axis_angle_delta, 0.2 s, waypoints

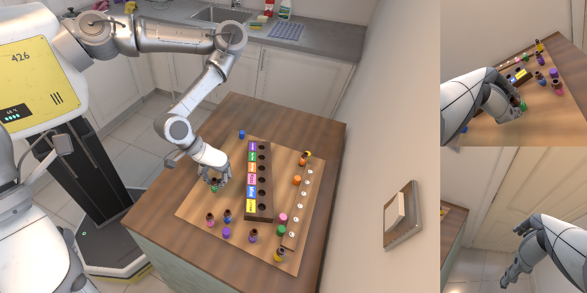R 660 -26 327, 0 0 -100, 100 0 0, 104, tips 9 -10 133, 25 112 135, 7 113 135, -11 113 131. L 517 322 92, 0 0 -100, -73 -68 -1, 15, tips 15 -30 134, 26 -64 136, 7 -60 135, -11 -44 63. Base. Camera 843 67 699, -52 44 -73, 64 77 0

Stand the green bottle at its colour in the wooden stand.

right position: 0.0 0.0 0.0; rotation: -0.77 0.60 -0.23 0.1
left position: 0.0 5.6 0.9; rotation: 0.85 -0.48 0.22 0.1; gripper: 0.1; thumb: 0.1 -1.8 -0.5; index: -0.2 1.0 -0.4; middle: 0.0 0.6 -0.3; ring: 0.0 -0.1 -0.2
base: 0.0 0.0 0.0
